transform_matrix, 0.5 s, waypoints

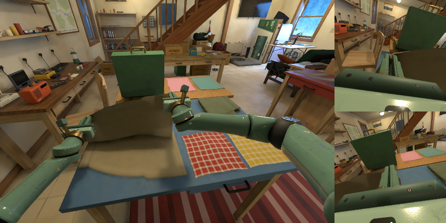R 691 -241 1044, 99 -16 -4, -16 -99 0, 3. L 779 164 941, 98 -18 -3, -18 -98 0, 10. Base. Head -20 34. Camera 174 -30 1331, 77 -28 -57, -34 -94 0
right matrix: 0.043 -0.163 0.986 0.691 -0.007 -0.987 -0.163 -0.241 0.999 0.000 -0.044 1.044; gripper: 0.003
left matrix: 0.032 -0.185 0.982 0.779 -0.003 -0.983 -0.185 0.164 0.999 0.003 -0.032 0.941; gripper: 0.010
base: 0.000 0.000 0.000
head: -0.350 0.601

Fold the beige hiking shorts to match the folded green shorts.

right matrix: 0.043 -0.165 0.985 0.720 -0.006 -0.986 -0.165 -0.248 0.999 0.001 -0.043 1.064; gripper: 0.000
left matrix: 0.032 -0.181 0.983 0.800 -0.003 -0.983 -0.181 0.161 0.999 0.003 -0.032 0.955; gripper: 0.005
